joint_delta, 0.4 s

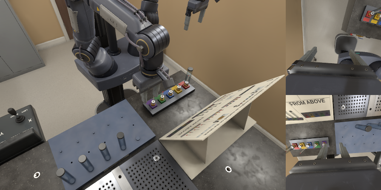R joints -34 28 -33 81 -5 76 12, 496 -191 205, 0 0 -100, -12 -99 0, 39. L joints -13 -10 -11 109 -22 82 5, 311 301 239, 0 0 -100, 0 -100 0, 110. Torso joints 496. Base. Camera 762 -464 664, -48 43 -77, 67 74 0

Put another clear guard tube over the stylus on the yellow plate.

R624494484467504493364500 L500500500500500500500500 B500500500
